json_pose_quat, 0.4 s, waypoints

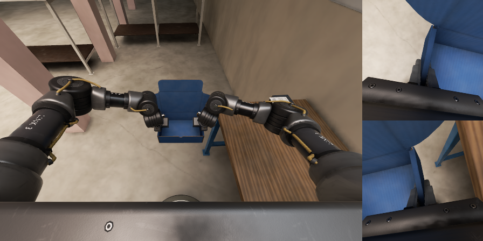R 560 -117 61, 42 0 -91, 0 -100 0, 9. L 558 119 60, 42 1 -91, 0 -100 0, 9. Base. Head 0 54. Camera 123 0 711, 59 0 -81, 0 -100 0
{"right": {"position": [0.560, -0.117, 0.061], "rotation": [0.001, -0.977, -0.002, -0.214], "gripper": 0.009}, "left": {"position": [0.558, 0.119, 0.060], "rotation": [0.003, -0.977, -0.001, -0.215], "gripper": 0.009}, "base": [0.000, 0.000, 0.000], "head": [-0.001, 0.944]}

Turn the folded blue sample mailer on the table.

{"right": {"rotation": [0.002, -0.977, -0.003, -0.214], "gripper": 0.006}, "left": {"position": [0.558, 0.119, 0.061], "rotation": [0.002, -0.976, -0.001, -0.216], "gripper": 0.007}, "base": [0.011, 0.000, -0.043], "head": [-0.004, 0.944]}
